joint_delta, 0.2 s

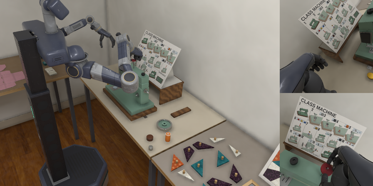R joints 47 84 -67 111 67 -83 64, 494 -115 1103, 0 27 -96, 100 0 0, 16, tips 16 25 107, 17 68 107, 6 44 65, -10 42 58, -22 41 52. L joints 71 76 -68 93 90 -75 -11, 504 300 1051, -3 -11 -99, -86 50 -3, 69, tips 15 -5 124, 21 -89 126, 4 -89 126, -13 -89 122, -27 -89 109. Torso joints 596. Base. Camera -303 -1429 1879, 45 70 -56, 84 -54 1

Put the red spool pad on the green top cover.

R506476478509474514501485t500504499i501498499m500500500r500500500l500500500 L500500500500500500500499t500500500i500500500m500500500r500499500l500501500 B500500500
